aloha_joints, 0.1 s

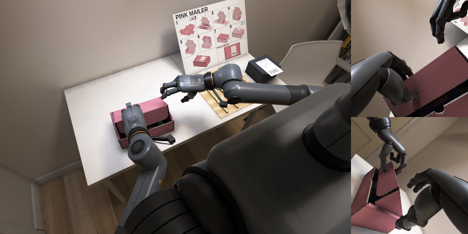R joints 14 52 -44 130 39 -25 -6, 487 -9 936, 42 40 -81, 28 80 54, 76, tips 16 0 124, 28 93 124, 6 93 124, -13 41 67. L joints -15 43 -36 131 -39 -44 69, 480 153 919, 58 -6 -81, -81 8 -58, 28, tips 16 -24 123, 26 -69 125, 6 -69 124, -13 -41 63. Torso joints 660. Base. Camera 42 225 1501, 52 -28 -81, -48 -88 0
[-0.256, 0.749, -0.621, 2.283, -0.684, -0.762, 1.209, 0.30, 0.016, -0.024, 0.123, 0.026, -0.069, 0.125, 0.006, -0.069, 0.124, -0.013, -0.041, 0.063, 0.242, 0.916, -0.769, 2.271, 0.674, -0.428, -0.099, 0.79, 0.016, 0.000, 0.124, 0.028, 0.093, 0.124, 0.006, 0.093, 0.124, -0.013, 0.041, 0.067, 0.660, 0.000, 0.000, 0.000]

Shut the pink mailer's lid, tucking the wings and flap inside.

[-0.337, 0.679, -0.580, 2.198, -0.940, -0.610, 1.370, 0.14, 0.017, -0.027, 0.123, 0.026, -0.067, 0.125, 0.006, -0.068, 0.124, -0.013, -0.041, 0.062, 0.245, 0.962, -0.707, 2.337, 0.690, -0.608, 0.023, 0.79, 0.016, 0.001, 0.124, 0.028, 0.092, 0.124, 0.006, 0.093, 0.124, -0.013, 0.041, 0.066, 0.660, 0.000, 0.000, 0.000]
